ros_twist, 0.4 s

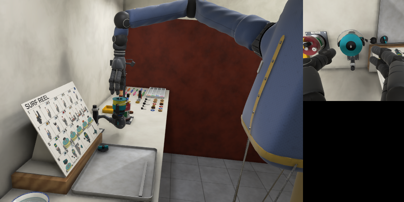R 770 -418 277, 0 0 -100, 0 100 0, 90, tips 0 -57 176, 15 55 178, -15 55 178. Base. Camera 376 808 578, 16 -95 -27, -98 -18 7

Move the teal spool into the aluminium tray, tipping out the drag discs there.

twist: {linear: {x: -0.003, y: -0.007, z: -0.026}, angular: {x: 0.00, y: 0.00, z: 0.00}}
gripper: {position: 0.090}
thumb: {thumb_x: 0.000, thumb_y: 0.000, thumb_z: 0.000}
index: {index_x: 0.000, index_y: 0.000, index_z: 0.000}
middle: {middle_x: 0.000, middle_y: 0.000, middle_z: 0.000}
cmd_vel: {linear: {x: 0.000, y: 0.000}, angular: {z: 0.000}}
